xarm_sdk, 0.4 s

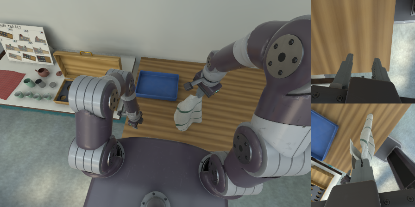R 374 -134 459, 10 1 -99, -74 -66 -8, 3. L 326 175 97, 1 0 -100, -97 25 -1, 40. Base. Head 8 62. Camera 6 9 1020, 46 7 -88, 14 -99 0
right.set_servo_cartesian([374.1, -133.7, 458.7, -175.3, -3.4, -48.5])
right.set_gripper_position(24)
left.set_servo_cartesian([325.6, 175.4, 96.6, -179.5, 0.2, -104.7])
left.set_gripper_position(365)
base.move(0.0, 0.0, 0.0)
head.move(8.1, 62.0)

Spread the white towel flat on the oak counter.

right.set_servo_cartesian([376.6, -135.7, 460.8, -176.6, -4.6, -30.8])
right.set_gripper_position(0)
left.set_servo_cartesian([325.6, 175.5, 96.5, -179.5, 0.2, -104.7])
